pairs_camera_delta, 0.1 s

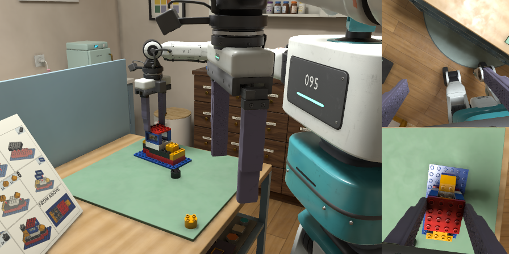R -126 -8 1198, 0 95 33, 62 -25 74, 63. L 56 56 477, 0 94 33, -17 -32 93, 128. Base. Camera 1354, 0 -94 -33

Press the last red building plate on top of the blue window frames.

R: position x=+0 y=+7 z=+2 rotation rx=+0.0 ry=+0.0 rz=-0.1 grip=-10 | L: position x=+0 y=+0 z=+0
